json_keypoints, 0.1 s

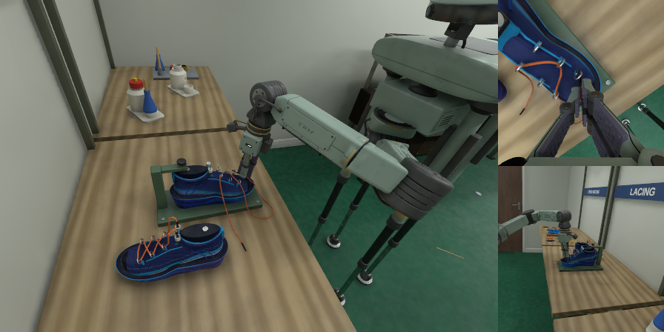R 667 -122 101, 14 -6 -99, -80 -60 -8, 2. Base. Camera 960 341 577, -43 -64 -64, -87 48 10
{"arm": {"points": [650.1, -114.9, 219.8, 675.2, -115.1, 101.9, 657.8, -128.0, 100.2]}, "base": [0.0, 0.0, 0.000]}

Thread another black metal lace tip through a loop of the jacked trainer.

{"arm": {"points": [649.4, -114.9, 219.2, 678.3, -116.3, 102.3, 660.9, -125.7, 99.8]}, "base": [0.1, -0.2, 0.000]}
